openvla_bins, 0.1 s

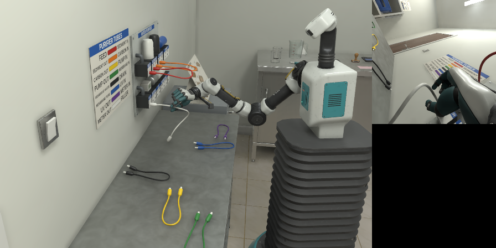R -63 -77 1784, -77 61 -19, -5 -35 -93, 16, tips 15 25 124, 15 69 125, 7 44 74, -10 40 66, -21 40 59. Base. Camera 1668, 0 -92 -40

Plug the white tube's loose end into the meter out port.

140 143 118 129 117 124 42 128 128 128 128 128 128 128 128 128 128 128 128 128 128 128 128 128 128
